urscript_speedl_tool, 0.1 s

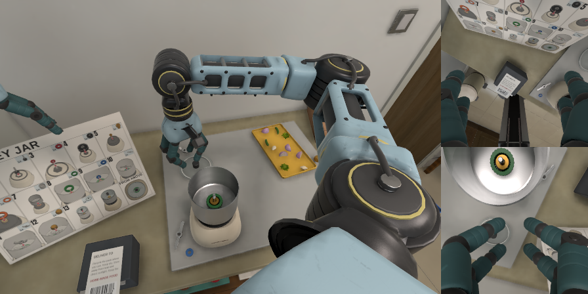R -86 406 356, 0 100 0, -83 0 -56, 21, tips 19 -18 131, 19 19 131, -19 19 131, -19 -19 131. L -381 278 278, 0 100 0, 69 0 72, 112, tips 19 66 131, 19 -66 131, -19 -66 131, -19 66 131. Base. Head -46 46. Camera 658, 0 72 69, 100 0 0

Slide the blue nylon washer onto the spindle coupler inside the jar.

speedl(in_tool([0.027, 0.029, -0.020, 0.00, 0.00, -1.01]), a=5) # right
rq_move(200) # right
set_thumb([0.000, 0.000, 0.000]) # right
set_index([0.000, 0.000, 0.000]) # right
set_middle([0.000, 0.000, 0.000]) # right
set_ring([0.000, 0.000, 0.000]) # right
speedl(in_tool([-0.001, -0.004, -0.002, 0.00, 0.00, 0.00]), a=5) # left
rq_move(0) # left
set_thumb([0.000, 0.000, 0.000]) # left
set_index([0.000, 0.000, 0.000]) # left
set_middle([0.000, 0.000, 0.000]) # left
set_ring([0.000, 0.000, 0.000]) # left
set_base([0.000, 0.000, 0.00])
set_head([0.00, 0.00])
